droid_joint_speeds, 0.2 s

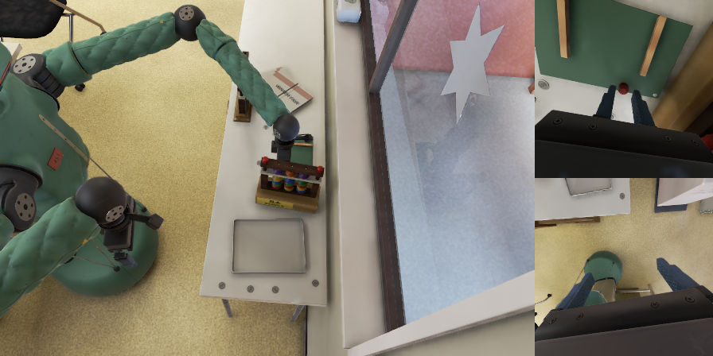R joints 7 118 21 128 129 -92 42, 470 -403 384, 0 0 -100, 0 -100 0, 110. L joints 101 19 -110 79 103 -75 48, 891 -6 40, 0 0 -100, -16 -99 0, 29. Torso joints 452. Base. Camera 731 -736 1221, 7 49 -87, 99 -10 3

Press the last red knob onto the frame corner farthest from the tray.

[0.00, 0.00, 0.00, -0.01, 0.01, 0.00, 0.00, 0.00, 0.01, -0.01, -0.03, 0.00, 0.01, 0.03, 0.00, 0.74, -0.004, 0.000, 0.000, 0.00]
